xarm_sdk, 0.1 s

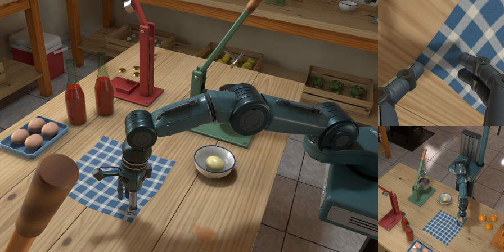R 598 330 41, 14 6 -99, 68 -73 5, 36, tips 0 -26 122, 10 24 123, -10 24 123. Camera 268 850 712, 28 -77 -58, -92 -39 8
arm.set_servo_cartesian([597.7, 329.8, 41.3, 177.1, -8.2, 43.4])
arm.set_gripper_position(286)
arm.move_thumb(0.0, -25.6, 122.4)
arm.move_index(9.7, 24.4, 123.1)
arm.move_middle(-9.7, 24.5, 123.0)

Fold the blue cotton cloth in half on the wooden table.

arm.set_servo_cartesian([597.4, 329.8, 29.5, 177.1, -8.3, 43.4])
arm.move_thumb(0.0, -25.3, 122.6)
arm.move_index(9.7, 24.7, 123.1)
arm.move_middle(-9.7, 24.8, 123.1)
